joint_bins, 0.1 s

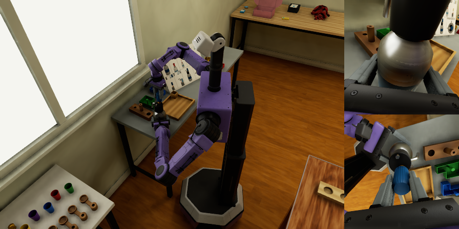R joints 104 48 95 122 -32 -121 -124, 388 -130 285, 0 0 -100, 88 -48 0, 33. L joints 48 38 92 115 8 12 37, 394 -113 101, 28 -92 -26, -96 -29 0, 88. Torso joints 767. Base. Camera 74 1067 1253, 14 -72 -68, -99 -15 -5

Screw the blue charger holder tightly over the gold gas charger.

128 128 128 127 128 128 128 0 128 128 128 128 128 128 128 218 128 128 128 128
